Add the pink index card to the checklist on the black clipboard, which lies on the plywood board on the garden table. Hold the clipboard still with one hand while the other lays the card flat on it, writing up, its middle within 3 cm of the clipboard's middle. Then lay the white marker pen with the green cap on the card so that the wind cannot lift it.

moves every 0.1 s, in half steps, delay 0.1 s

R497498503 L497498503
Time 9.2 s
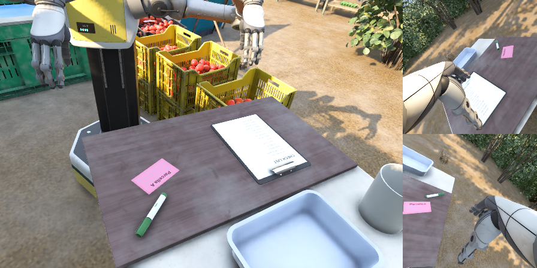C539 R420584404500600500511500401103t509490633i525612635m507613635r489613631e330544434 L543587468500600500489500599104t509510633i525388635m507387635r489387631e554584566

hold
Lr499511501
Lr499545493
Li501500500r500563468
Lr501552444
Lr502523451
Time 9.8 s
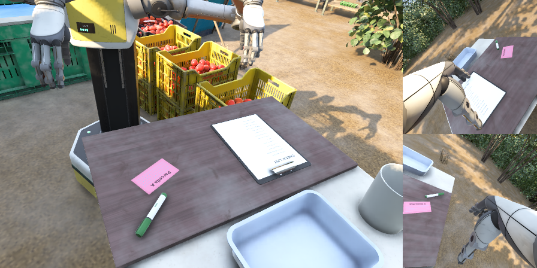C539 R420584405500600500511500401103t509490633i525612635m507613635r489613631e330544434 L543587468499600500489499599104t509510633i525388635m507387635r487434621e554584566

hold
Lr500500492
hold
Rt501505501i500504499m500501500
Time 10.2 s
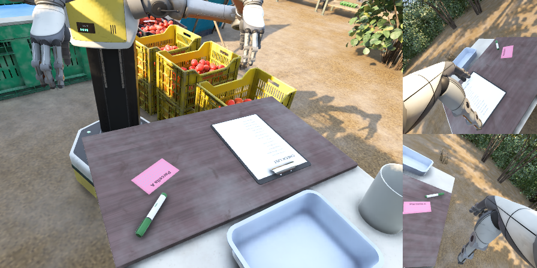C539 R420584405500600500511500401103t509490633i525612635m507613635r489613631e330544434 L543587468499600500489499599104t509510633i526388635m507387635r489457572e554584566

Rt504527505i501516493m500510499r500504499
Rt511565500i503531482m499525495r498513496
Rt517592479i504536474m499537487r495532484
Rt517583465i503525479m498538478r494532482
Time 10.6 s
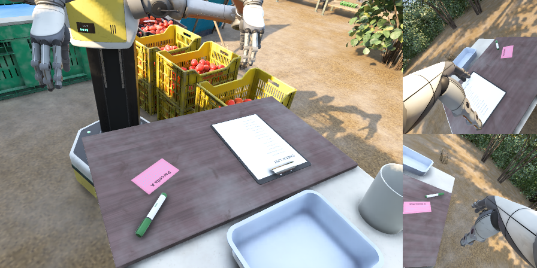C539 R420584405500600500511500401083t516535638i527636623m506632633r487623629e330544434 L543587468499600500489499599104t509510633i526388635m507387635r489457572e554584566

Rt511550470i501511489m499521486r495527480
Ri500504495m499511490
Rt501506494i500503496m500506494r499505494
Rt501504496i500502497r499501498 Lt500498501i500501500
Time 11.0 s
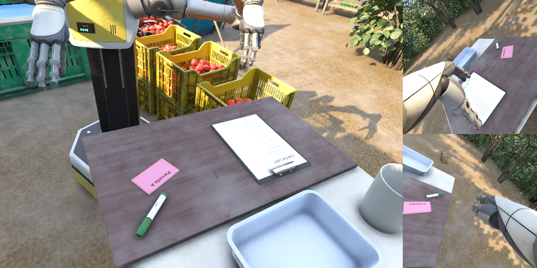C539 R420584405500600500511500401040t530601605i529653607m505662614r482656606e330544434 L543587468499600500489499599104t509510633i526388635m507387635r489457572e554584566

L494502495t501494501i500504501m500504500
L485508484500496500500t501491501i500507501m500507500
L471518467500492500500t502490500i500510500m500510500
L457530449498486499500i500504500m500505500
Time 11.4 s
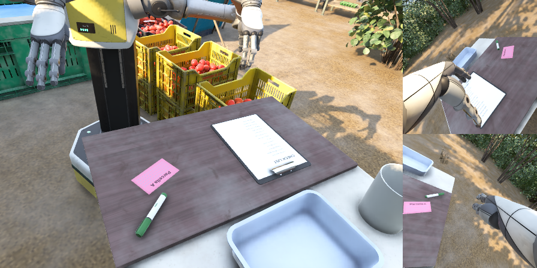C539 R420584405500600500511500401040t530604602i529655605m505666610r481656605e330544434 L542588466499600501487499599097t509505634i526392636m506391635r489457572e554583565

L446538437498482499500i500502499m500505500
R497498500 L440542432498480499500t499506499i500501500m500502500
L447536439497482500500t500491501i499510500m500510500r500499498
L460526455497488500500t500498500i500502500m500501500r500499500
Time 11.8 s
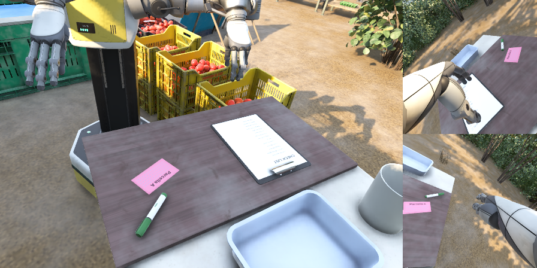C539 R420584404500600500511500401039t530604601i529655605m505666610r481656605e330543434 L531598452500600501474499596086t510501634i526399635m506399635r489457572e556571558

L468520467497490500500t500493500i500502500m500503500r500500499
L471518470497492500500t500504499i500497500m500497500r500500501
L472518471497492500500i500498500e487420463
L480516475497490500500
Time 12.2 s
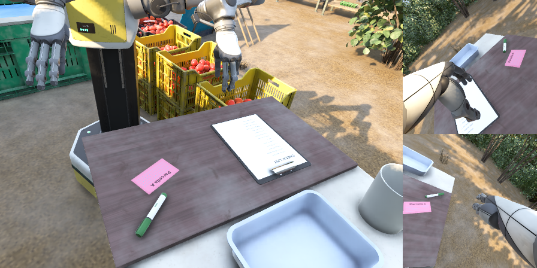C539 R420584404500600500511500401039t530604601i529655605m505666610r481656605e330543434 L524603444501600501467499594078t511496634i525401636m506402635r489456571e555553550

L481512476497492500500t500501500e510530461
L478512476499494502500e513566451
L477514478499494502500e510576448
L477514478500492500500
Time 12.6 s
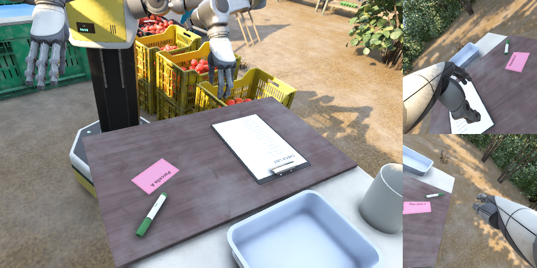C539 R420584404500600500511500401039t530604601i529655605m505666610r481656605e330543434 L521606439500600500462500592081t511498634i525400636m506401635r489456571e555555541

L474516472498490499500
L461528453498486499500
L447540436498482499500
R499500502 L439546427498480499500
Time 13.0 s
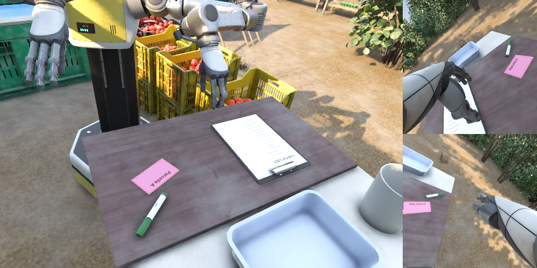C539 R419584405500600500511500401039t530604601i529655605m505666610r481656605e330543434 L514612429500600500453500588081t511498634i525400636m506401635r489456571e556571527

L436546427498480499500
L438544428498480499500
L439544429498478499500
L439544429498478499500
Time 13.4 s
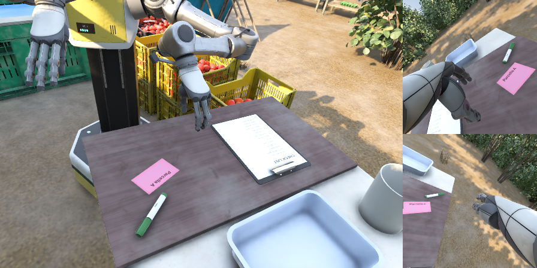C539 R420584404500600500511500401039t530604601i529655605m505666610r481656605e330543434 L501622413501600499440501580081t511498634i525400636m506401635r489456572e546590501

L439546427498480499500
L439546427498480499500e424536419
L442546429497480500500e422528425
L447540436497480500500e426524436
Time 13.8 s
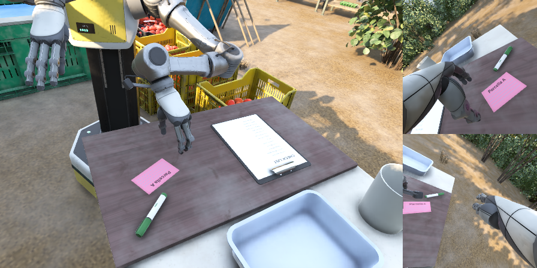C539 R420584404500600500511500401039t530604601i529655605m505666610r481656605e330543434 L488632397501600500429501570081t511498634i525400636m506401635r489456572e530600482

L455534445497484500500
L467524461497490500500
L481516476499494502500
L492506491
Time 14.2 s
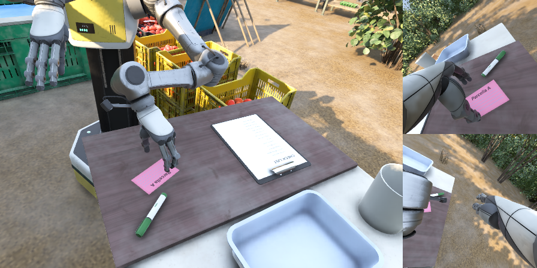C539 R419584404500600500511500401039t530604601i529655605m505666610r481656605e330543434 L479639386501600499422502562081t511498634i525400636m506401635r489456572e517604470

L498500499
L500500503498500499500
hold
L499498502
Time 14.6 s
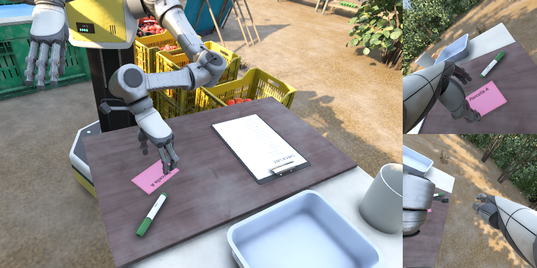C539 R420584405500600500511500401039t530604601i529655605m505666610r481656605e330543434 L479639385502600499421502562081t511498634i525400636m506401635r489456572e515604469

hold
hold
hold
L497496503
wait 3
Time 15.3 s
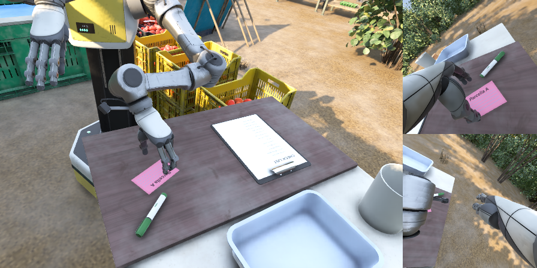C539 R420584404500600500511500401039t530604601i529655605m505666610r481656605e330543434 L479639386502600499421502562081t511498634i525400636m506401635r489456572e515604469

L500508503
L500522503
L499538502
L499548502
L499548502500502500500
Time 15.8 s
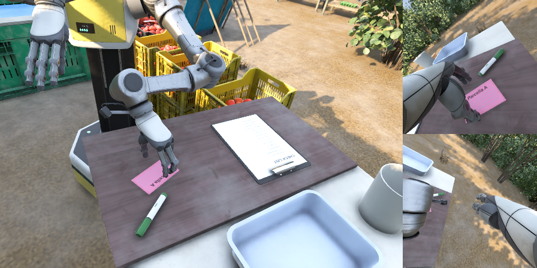C539 R420584404500600500511500401039t530604601i529655605m505666610r481656605e330543434 L479644386502600499421502562081t511498634i525400636m506401635r489456572e515606470

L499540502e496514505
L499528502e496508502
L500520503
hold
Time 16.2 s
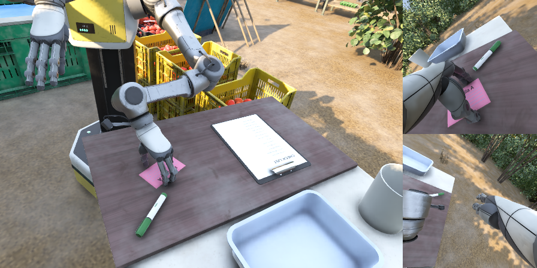C539 R420584405500600500511500401039t530604601i529655605m505666610r481656605e330543434 L479652385501600499422502562081t511498634i525400636m506401635r489456572e514610472

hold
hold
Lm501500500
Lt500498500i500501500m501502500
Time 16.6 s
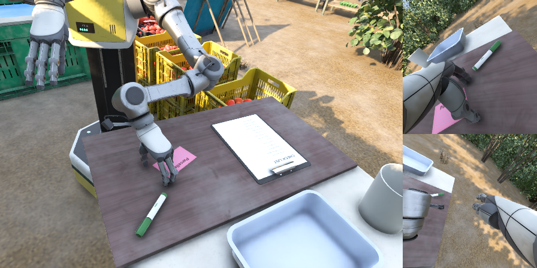C539 R419584405500600500511500401039t530604601i529655605m505666610r481656605e330543434 L479652385501600499422501562082t511498634i525400636m506400635r489456572e514610472

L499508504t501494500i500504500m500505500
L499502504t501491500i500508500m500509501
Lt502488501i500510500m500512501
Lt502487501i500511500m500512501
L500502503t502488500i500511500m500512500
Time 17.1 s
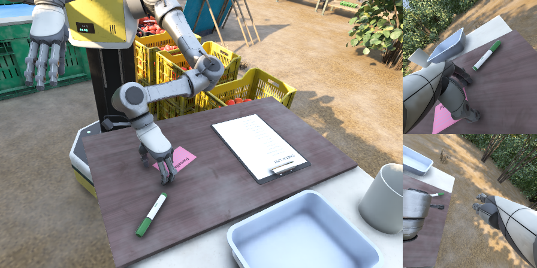C539 R419584404500600500511500401039t530604601i529655605m505666610r481656605e330543434 L479652385501600499422501562070t511494634i525408636m507407635r489456572e514610472

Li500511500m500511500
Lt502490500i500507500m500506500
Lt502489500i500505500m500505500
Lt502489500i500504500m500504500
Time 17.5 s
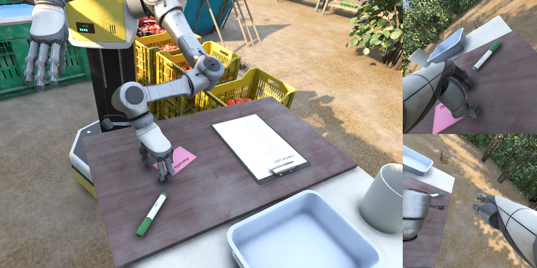C539 R419584405500600500511500401039t530604601i529655605m505666610r481656605e330543434 L479652386501600499422501562049t512487634i525422636m507421636r489456572e514610472

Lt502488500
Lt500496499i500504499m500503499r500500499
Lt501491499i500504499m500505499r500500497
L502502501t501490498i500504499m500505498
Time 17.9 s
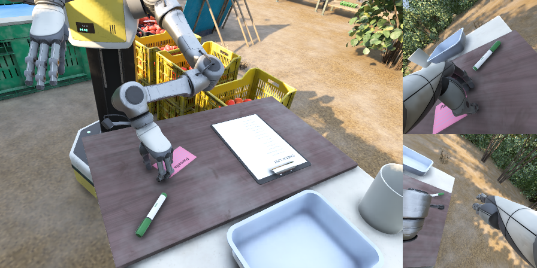C539 R419584405500600500511500401039t530604601i529655605m505666610r481656605e330543434 L479652386501600499422501562038t514480634i525426635m507425635r489456571e514610472

L500490503t500496500i500496501m500496500
L500474503t497513501i500482502m500481502r500500501
L505454510t496524501i500473501m500473502r500500503
L513444519t497520500i500479499m500479500
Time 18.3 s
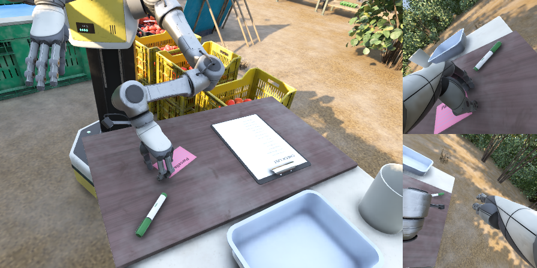C539 R420584404500600500511500401039t530604601i529655605m505666610r481656605e330543434 L479650386501600499422502562040t514478634i525422636m507421635r489456569e514609472

L528454535e535480517
L539472550e548486533
L544486556500502500500i500499500
L542496555
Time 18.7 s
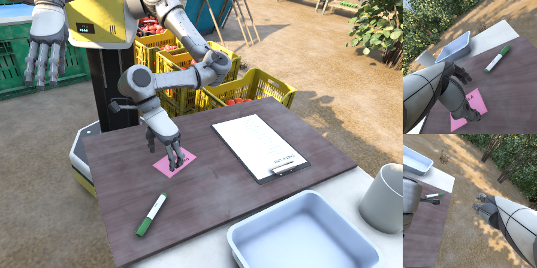C539 R419584404500600500511500401039t530604601i529655605m505666610r481656605e330543434 L484641392502600498422502562080t511497634i525401635m507401635r489456572e522605476

L533500542
L521498528
L507498514
hold
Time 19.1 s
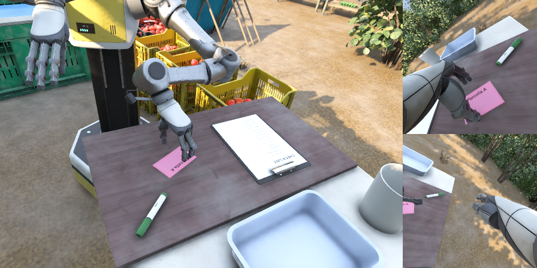C539 R420584405500600500511500401039t530604601i529655605m505666610r481656605e330543434 L492641401501600498423502563081t511498634i526400635m507400635r489456572e530605484

L499498502
hold
L499500502
L499508502
L499518502
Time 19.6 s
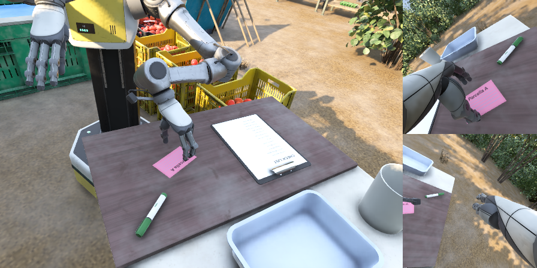C539 R420584404500600500511500401039t530604601i529655605m505666610r481656605e330543434 L492641402501600499422502563081t511498634i526400635m507400635r489456572e530605485

L499532502
L499544502
L499542502
L497536503e495512503
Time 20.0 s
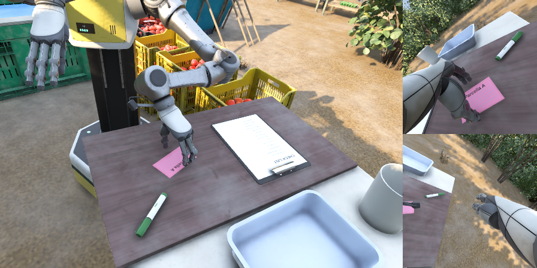C539 R420584404500600500511500401039t530604601i529655605m505666610r481656605e330543434 L492646401501600499422502563081t511498634i526400635m507400635r489456572e529609486

L499524502
L499516502
L497516503
L497516503
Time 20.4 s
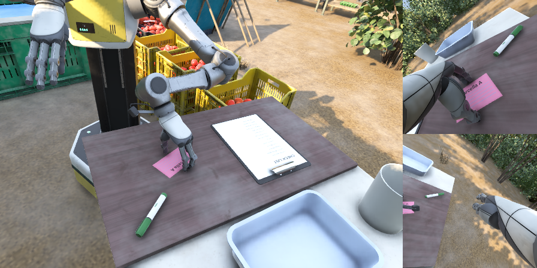C539 R419584405500600500511500401039t530604601i529655605m505666610r481656605e330543434 L492652401501600499422501563082t511499634i526400635m507400635r489456572e529610487

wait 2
L497510503t500498500i500502500m500502501
L497504503t501494500i500506500m500506500
L497502503t501491500i500509500m500509500
Lt502488500i500510500m500512500
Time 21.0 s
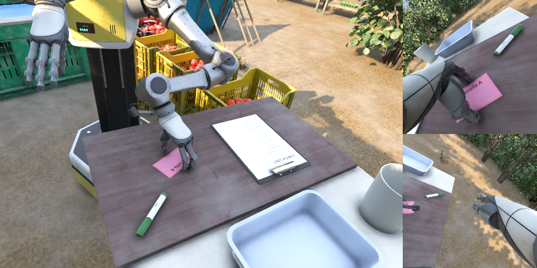C539 R419584404500600500511500401039t530604601i529655605m505666610r481656605e330544434 L492652401501600499422501563080t511498634i525403635m507401635r489456572e529610487

Lt502486500i500510500m500511500
Lt502486500i500510500m500511500
Lt502487501i500511500m500512500
Lt502489501i500510500m500511500
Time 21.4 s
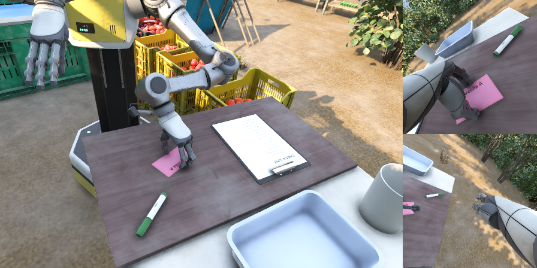C539 R419584405500600500511500401039t530604601i529655605m505666610r481656605e330543434 L492652401501600499422502563058t512488633i526415635m507414635r489456572e529610487

Lt500496500i500500499m500501500r500500499
Lt501491499i500501499m500502499r500500497
L496504505t501487499i499503499m500504498
L497496503t501487499r500500497
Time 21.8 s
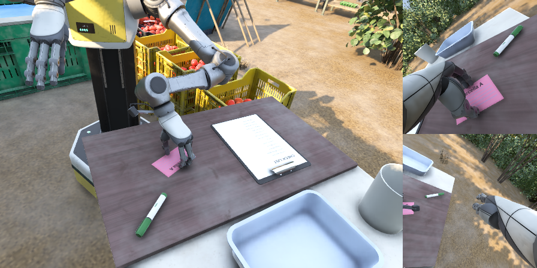C539 R419584405500600500511500401039t530604601i529655605m505666610r481656605e330543434 L492652401501600499422502563056t512488634i526417635m507415635r489456570e529610487

L499486502t501488499r500500497
L499468502t501488499r500500497
L497456503t501488499r500500497
L497458503t501488499r500499497
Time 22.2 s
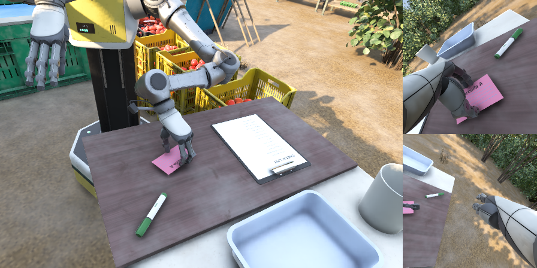C539 R420584404500600500511500401039t530604601i529655605m505666610r481656605e330543434 L492648402501600499422502563056t512487634i525416635m507414635r489456566e529609486

L499468502t501488499r500499497
L499482502t501488499r500499497
Lt501488499r500499497
Lt501488499
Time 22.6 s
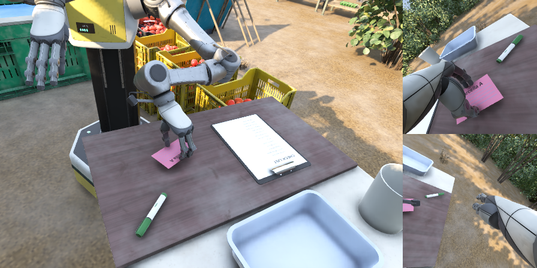C539 R420584404500600500511500401039t530604601i529655605m505666610r481656605e330543434 L492643402501600499422502563056t512487634i525416635m507414635r489455562e530607485

Lt501488499r500499499
R500500503 Lt501488499
R512508510500496500500 L506498502t501488499
R527520521498490499500 L513498506500502500500t501488499
R547534535498482499500 L525498511500504500500t501488499e520488517
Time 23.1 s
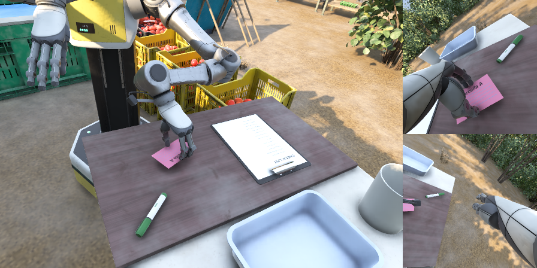C539 R421585405500600500512500401039t530604601i529655604m505666610r481656605e331544434 L493643402501600499422502563056t512487634i525416635m507414635r489454560e530606486

R564546545498474499500 L534496516500506500500t501488499e527484526
R575554551498468499500 L546496521500508500500t501488499e534484537
R576556552498466499500 L554498523500508500500t501488499e537482545
R575556554500466497500 L559498524500510500500t501488499
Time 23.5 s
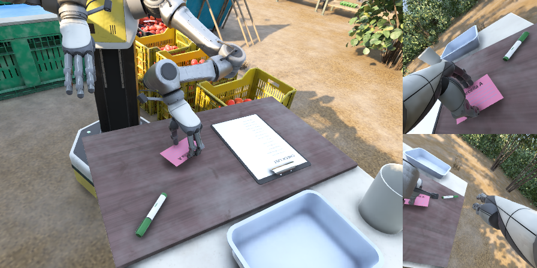C539 R434594413500600499530499405039t530604601i529655604m505666610r481656605e339549432 L500642405501600499425502566056t512487634i525416635m507414635r489454560e536603492

R575556554500466497500 L560496525500510500500t501488499
R575556554500466497500 L562496527500510500500t501488499
R576556552500466497500 L563496528500512500500t501488499
R576556552498466496500 L562496527500512500500t501488499
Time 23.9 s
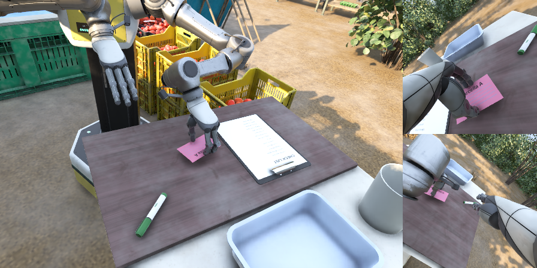C539 R448605423501600499550499414039t530604601i529655604m505666610r481656605e350557431 L511642409501600499430502571056t512487634i525416635m507414635r489454560e544598503

R576556552497466497500 L562496527500510500500t501488499
R575556551498468499500e559550508 L562496527498510499500t501488499e527462552
R575554551500468497500 L562496527498510499500t501488499
R575556551498466496500 L562496527500510500500t501488499
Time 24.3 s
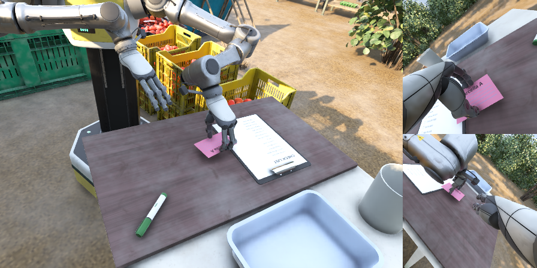C539 R467619436502600498572498431039t530604601i529655604m505666610r481656605e363565432 L527642415501600499436502577056t512487634i525416635m507414635r489454560e551591516

R575556551498466496500 L563496525500512500500t501488499
R576556552500466497500 L563496525500512500500t501488499
R576556552500466497500 L562496527500510500500t501488499
R576558550498468496500 L562498527500510500500t501488499
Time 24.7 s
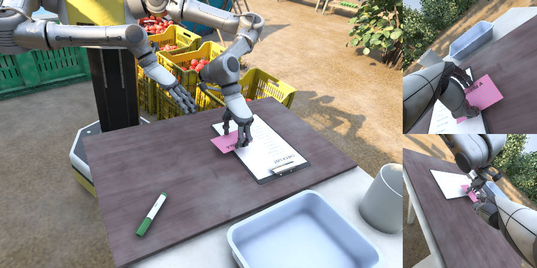C539 R484631447503600499587497451039t530604601i529655604m505666610r481656605e376574436 L541642420501600499443502582056t512487634i525416635m507414635r489454560e555583527

R571562546498472496500 L560498525498510499500t501488499
R564570539500480497500e565530538 L559498524498510499500t501488499
R555578529500488497500e565510538 L554500523500510500500t501488499
R541574514e551516533 L548506520500506500500t501488499
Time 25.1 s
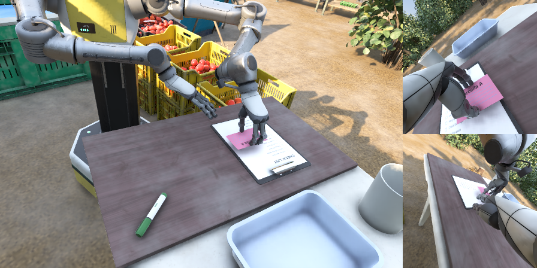C539 R498643456504600499595496469039t530604601i529655604m505666610r481656605e390582443 L552642425501600498449502586056t512487634i525416635m507414635r489454560e557574535

R526566504 L540512518500504500500t501488499
R513548498498500499500 L528518514500504500500t501488499
R504530498 L521520510t501488499
R498514499 L510522506t501488499
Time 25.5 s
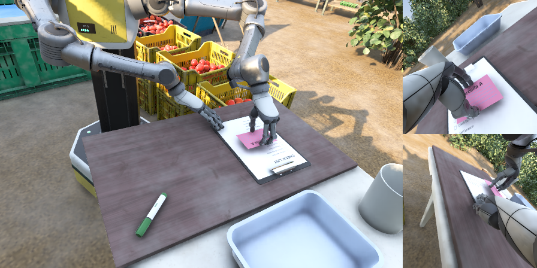C539 R507659459504600499596495473040t530604601i529655604m505667609r481656605e398586449 L563645429501600499454501589056t512487634i525416635m507414635r489454560e557571539

R498508499m500497504 L505522504t501488499
Rt500499501m500496505 L500518503t501488499
R497504500m500495506 L499512502t501488499
R496504502502500504500t500499501 Lt501488499
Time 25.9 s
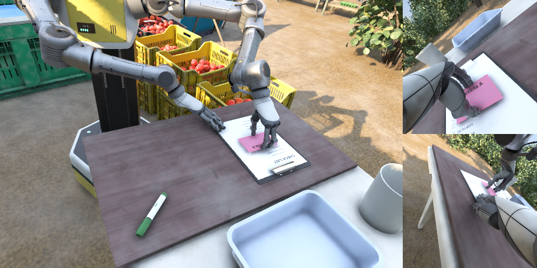C539 R507661458507600498596493473041t530605601i529655604m505669606r481657605e398587449 L565649430501600499454502589056t512487634i525416635m507414635r489454560e557574539

Rm500494507 Lt501488499
Rr501499501 Lt501488499
Rm500493508 Lt501488499
Lt500489499
Rm500492509 Lt500494500i500499500m500501500r500501502
Lt499504500i500490500m500492500r500502506
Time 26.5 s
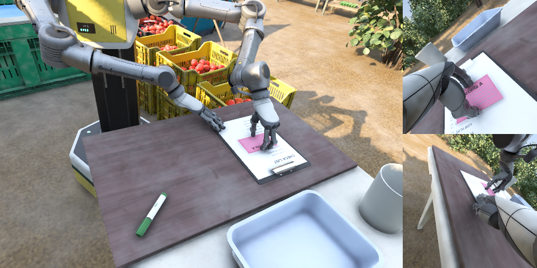C539 R507661458508600498596492473041t530604601i529655604m505668607r481656605e397587449 L565651430501600499454502589056t512487634i525416635m507414635r489454560e557575539

Rm500491510 Lt498511500i500484500m500486500r500502507
Lt498514500i500485500m500486500r500501506
Rm500490510 Lt499509500i500492500m500493500r500501506
Rm500490511 Li500498500
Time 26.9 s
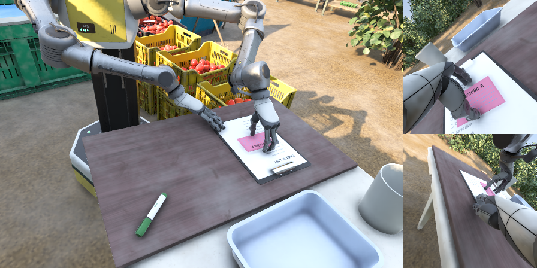C539 R507661458508600498596492473041t530604601i529655604m504668608r481656605e397587449 L565651430501600499454502589079t511496634i526401636m507401636r489456568e557575539

hold
Rt500500499m501490511 Lt500499500
Rm501489511 L499488502
R496504499m501489512 L499478502
